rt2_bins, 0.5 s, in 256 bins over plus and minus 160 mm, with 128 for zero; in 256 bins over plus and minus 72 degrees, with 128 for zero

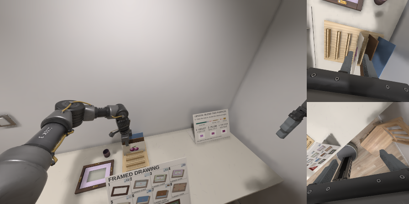R 452 -380 564, 0 0 -100, 0 -100 0, 110. L 557 330 162, 0 0 -100, 88 47 0, 26. Base. Head 14 32. Camera 137 22 822, 82 21 -53, 25 -97 0

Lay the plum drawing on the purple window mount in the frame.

0 128 128 128 128 128 128 0 128 128 111 128 128 128 194 128 128 128 128 128
